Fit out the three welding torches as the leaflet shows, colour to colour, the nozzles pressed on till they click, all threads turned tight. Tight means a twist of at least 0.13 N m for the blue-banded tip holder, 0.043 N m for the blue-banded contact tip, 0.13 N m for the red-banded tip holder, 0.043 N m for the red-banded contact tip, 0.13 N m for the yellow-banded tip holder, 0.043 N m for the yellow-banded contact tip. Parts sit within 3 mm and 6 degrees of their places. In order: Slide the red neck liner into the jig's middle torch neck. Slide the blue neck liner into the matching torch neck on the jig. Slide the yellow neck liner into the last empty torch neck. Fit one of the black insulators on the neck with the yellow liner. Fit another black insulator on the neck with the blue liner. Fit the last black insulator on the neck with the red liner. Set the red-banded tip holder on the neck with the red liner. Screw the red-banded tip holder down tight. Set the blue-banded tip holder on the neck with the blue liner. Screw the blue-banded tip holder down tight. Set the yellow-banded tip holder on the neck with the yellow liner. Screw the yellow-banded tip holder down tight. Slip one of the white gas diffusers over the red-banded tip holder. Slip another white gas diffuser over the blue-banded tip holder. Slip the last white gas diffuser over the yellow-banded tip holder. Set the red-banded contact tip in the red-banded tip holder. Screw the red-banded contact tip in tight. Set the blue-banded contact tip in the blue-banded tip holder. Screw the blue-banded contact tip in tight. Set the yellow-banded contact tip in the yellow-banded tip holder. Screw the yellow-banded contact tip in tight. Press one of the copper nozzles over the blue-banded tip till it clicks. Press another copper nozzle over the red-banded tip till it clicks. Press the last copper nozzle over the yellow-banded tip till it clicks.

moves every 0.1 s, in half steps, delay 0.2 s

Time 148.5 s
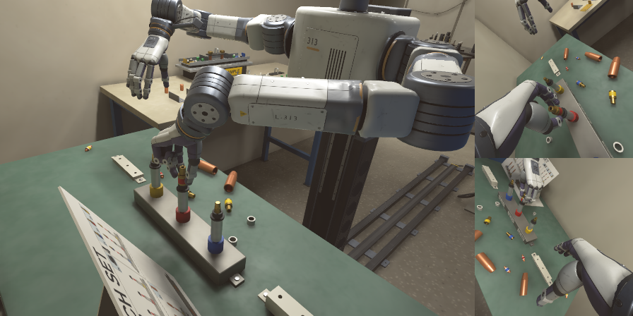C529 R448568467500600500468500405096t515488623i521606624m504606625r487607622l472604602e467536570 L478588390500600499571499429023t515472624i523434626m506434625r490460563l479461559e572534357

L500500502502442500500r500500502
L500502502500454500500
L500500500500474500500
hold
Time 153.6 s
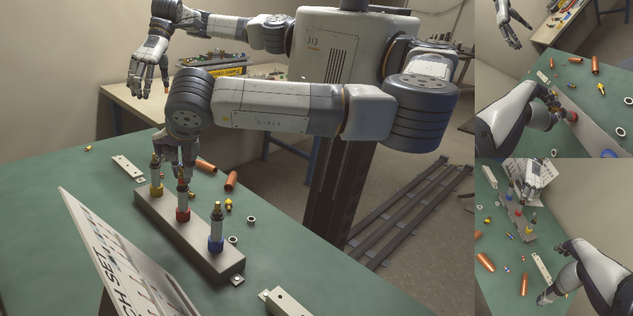C529 R448568467500600500468500405096t515488623i521606624m504606625r487607622l472604602e467536570 L478588390500600500539500408008t519464624i524442625m505440625r490457556l478458551e565537360

hold
L498498502t493476489
hold
L498500500
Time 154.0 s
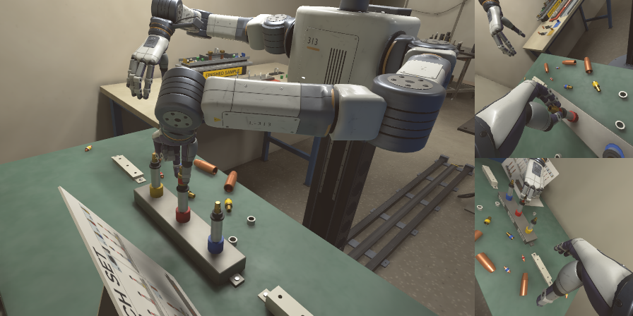C529 R448568467500600500468500405096t515488623i521606624m504606625r487607622l472604602e467536570 L478588390500600500528500404008t518464624i524442625m505440625r490457556l478458551e562537362

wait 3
L498500502t496480492i497511496m501510496
L496498502500498500500t498491497i499505498m500504498
L496498502500488500500t500501500i500499500m500499500
L498500502500476500500t500502500i500498500m499497500
L498500502500456500500t499504500i500496500m500495500
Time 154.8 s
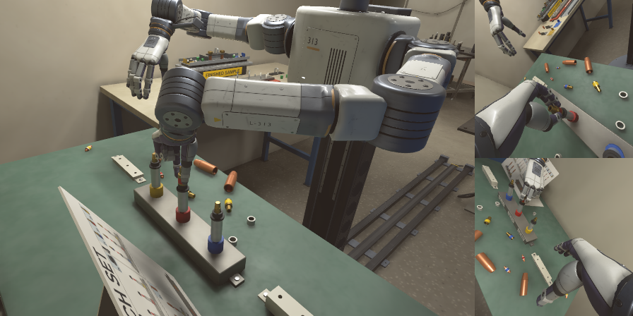C529 R448568467500600500468500405096t515488623i521606624m504606625r487607622l472604602e467536570 L478588390500600500530500404010t517465624i524441625m505440625r490457556l478458551e562537362

L500500502500440500500
L500500500500430500500i500497500m500499500e549474473
L502500502500428500500
L502498502500428500500t500501500i500498500r500501502l500501501
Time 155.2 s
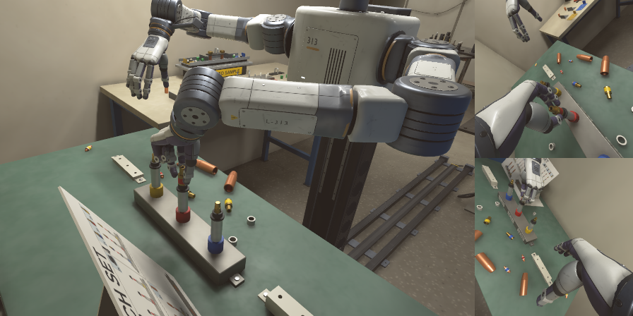C529 R447568467500600500468500405096t515488623i521606624m504606625r487607622l472604602e467536570 L478588390500600500559499420019t516470624i525437625m505435625r490457556l478458551e569536358

L502500502502430500500t499502500m501499500r500504504l501503503e524448492
L500500500502440500500i499499500r500501505l501502505
L500500502500454500500r500501503
L500500502500472500500r500500506l500500502
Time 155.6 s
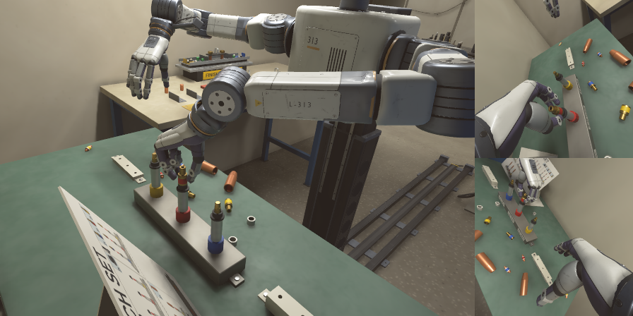C529 R448568467500600500468500405096t515488623i521606624m504606625r487607622l472604602e467535570 L478588390501600500590499457021t516471624i525435625m505435625r490459558l478460553e576528355

L500500500l500499503
Lr500501504
Lr500500502l500500503
Lt499496500i500505500m500504500
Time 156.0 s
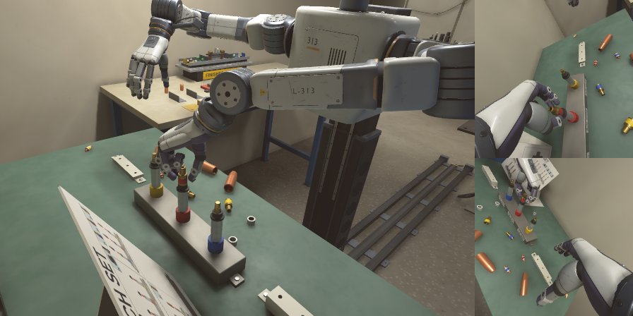C529 R448568467500600500468500405096t515488623i521606624m504606625r487607622l472604602e467536570 L478588390500600500596500473022t516471624i524435625m506435625r490460565l478460557e577522355

hold
L502500500i500505500
Lt500497501i500505500m500504501
Lt500501500i500501499m500504500
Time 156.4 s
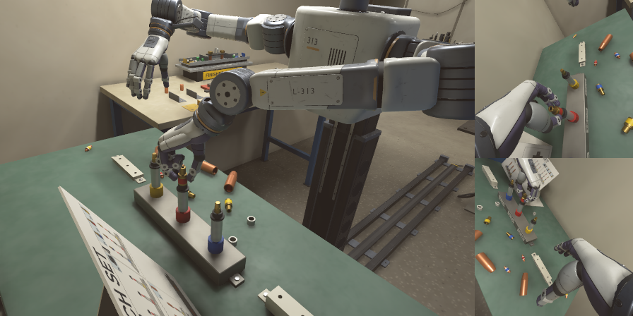C529 R448568467500600500468500405096t515488623i521606624m504606625r487607622l472604602e467536570 L478588390501600500596499473016t515469624i524438626m506437625r490460566l478461559e577523355

L500502498t501492497i499505498m500503498r500500499l501500500
L500502498500502500500t502481493i498510496m500507496r500500497l501500498
L502502500500506500500t503473489i498514495m500511494
L500500500500510500500t502479492i498512496m500509496r500500497l501500497
L500500500500516500500t502479492i498512496m499510496r500500497
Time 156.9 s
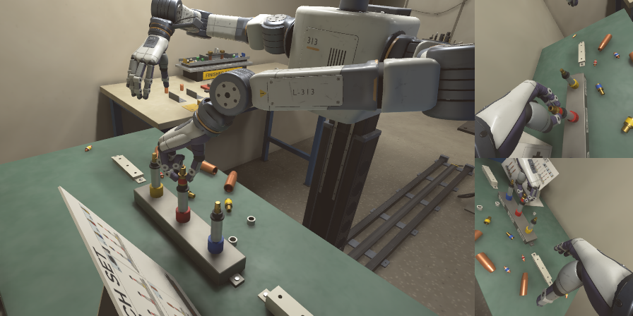C529 R448568467500600500468500405096t515488623i521606624m504606625r487607622l472604602e467536570 L478588390501600500596499472011t515466624i524440625m506440624r490460564l479461558e577523355

L500500500500522500500i497512496l501500498
L500500500500524500500t501477490i497513495m499511495r500500497l500500498
L500500500500526500500l500500498
L500500500500526500500t500477490r500500497l500500498
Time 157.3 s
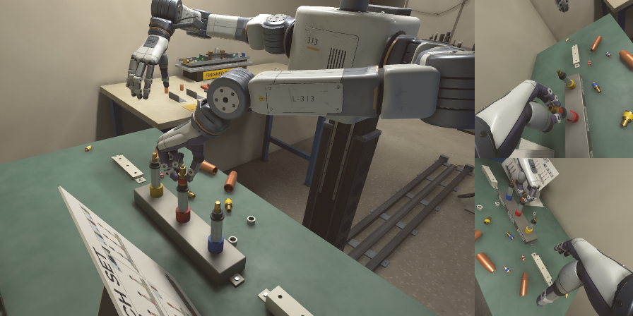C529 R448568467500600500468500405096t515488623i521606624m504606625r487607622l472604602e467536570 L478588390500600500592500461010t516465624i524441625m505440624r490460561l479461555e577525355

L498500500500526500500t499476490i497514495r500499497l500499498
L498500500500524500500
L500500500500524500500
L500500502500526500500t498477490r499499499l500499499
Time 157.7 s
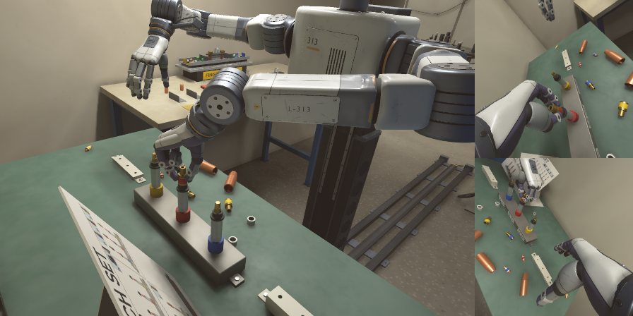C529 R448568467500600500468500405096t515488623i521606624m504606625r487607622l472604602e467536570 L478588390500600500584500445009t518465623i524440625m505441624r490459558l479460553e576530355

L500500502500526500500
L500500502500526500500e484506506
L500498502500524498500t497477490i498516494r500499499l500499499
L500498502500518498500
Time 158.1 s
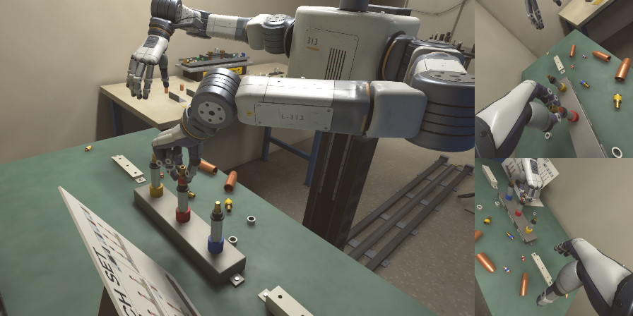C529 R447568467500600500468500405096t515488623i521606624m504606625r487607622l472604602e467536570 L478588389500600500573500431009t518464623i523439626m505442624r490458557l478459552e574533356

L500500502500512500500
L502498502500510500500t496477490m501508496r500499500
L502498502500510500500
L500500502500510500500
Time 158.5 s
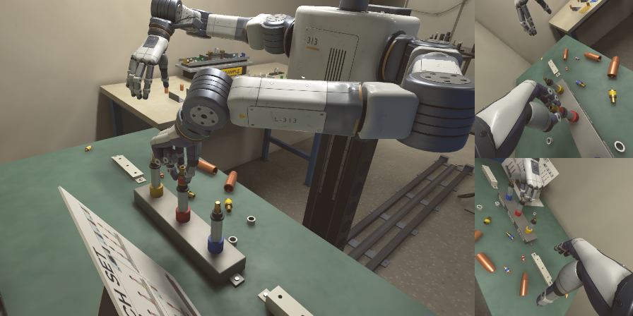C529 R447568467500600500468500405096t515488623i521606624m504606625r487607622l472604602e467536570 L478588389500600500564500423009t518464623i525439626m505442624r490458556l478458551e571534357

L502498504500508500500t495477490
L502498504500508498500
L502500504500508498500
L502500502500498500500
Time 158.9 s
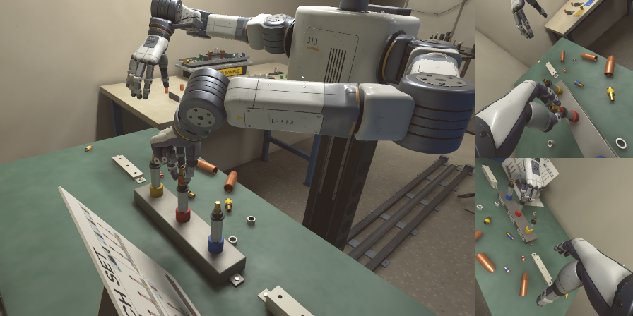C529 R447568467500600500468500405096t515488623i521606624m504606625r487607622l472604602e467536570 L478588389500600500560500420009t517464623i525439626m505442624r490457556l478458551e570535357

hold
L502498500t494477490
hold
hold
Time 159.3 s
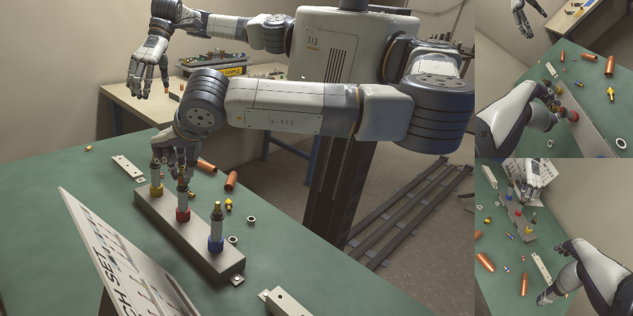C529 R447568467500600500468500405096t515488623i521606624m504606625r487607622l472604602e467536570 L478588389500600500560500420009t516464623i525439626m505442624r490457556l478458551e570535357

Lt497486495i498510497m500505498
Lt500498500i500502500m500501500
Lt500502500i500498500m500498500
Lt500503500i500496500m500496500
Lt500508500i500492499m500492500r500501501l500501501
Lt499509500i499493499m501490500r500502504
Lt499507500i499496499m501493500l500501504
Lt499503500i499499500r500501507l501502506
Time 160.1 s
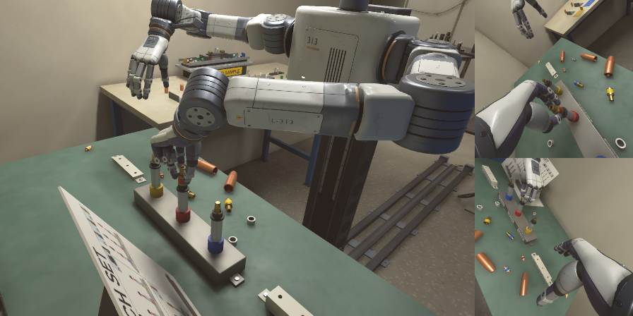C529 R447568467500600500468500405096t515488623i521606624m504606625r487607622l472604602e467536570 L478588389500600500560500420018t516469624i525435626m505438625r490457556l478458551e570535357

hold
Lm500501501r500500504l500500503
Li500501500r500500502l500500502
Lr500500502
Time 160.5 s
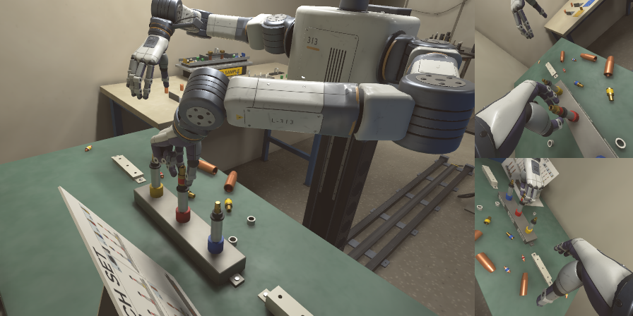C529 R448568467500600500468500405096t515488623i521606624m504606625r487607622l472604602e467536570 L478588389500600500560500420030t515475624i524431625m506431625r490459563l478460557e570535357

L500498500
L500494500l501500501
L500484500
L500470500500498500500l500501501
L500462504500492500500
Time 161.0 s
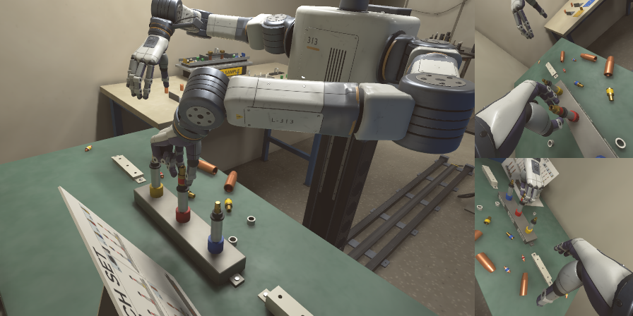C529 R448568467500600500468500405096t515488623i521606624m504606625r487607622l472604602e467536570 L478587389500600500560500420029t515475624i524431625m506432626r490459566l478460559e570535358

L498464510502482500500
L496474520504468498500e510466496
L497492532504456496500e512464496
L497506544504446496500
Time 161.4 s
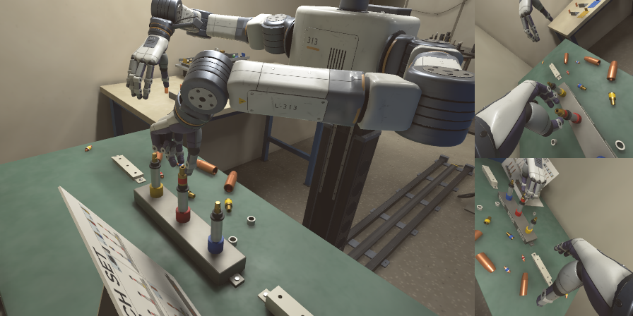C529 R448568467500600500468500405096t515488623i521606624m504606625r487607622l472604602e467536570 L478581390500600500565500424029t515475624i524431625m506432626r490459566l478461560e571532357

L495520552506440496500
L495524556508438496500
L495528556508440498500
L495528556508440498500
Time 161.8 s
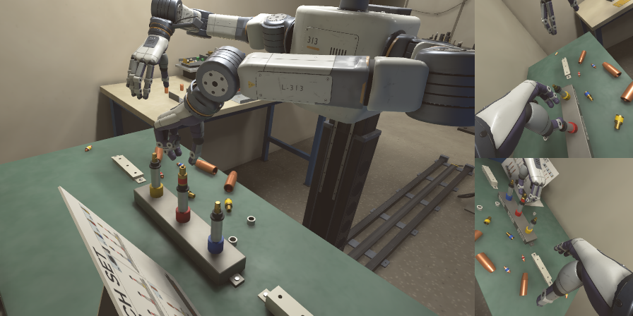C529 R448568467500600500468500405096t515488623i521606624m504606625r487607622l472604602e467535570 L477581398502600504587500451029t515475624i524431625m506432626r490459566l478461560e573524357

L495528556508438498500e468490519
L495528558510438500500e462514519
L495530556510436502500
L495532552508436502500
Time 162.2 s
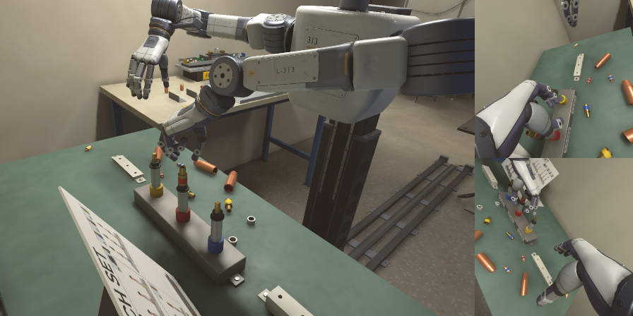C529 R448568467500600500468500405096t515488623i521606624m504606625r487607622l472604602e467536570 L476587410501600510600500491029t515475624i524431625m506432626r490459566l478461560e568518360

L495536544508436502500
L497542534508438504500
L500552520506438504500e455544533
Re500500500 L502560510506438504500
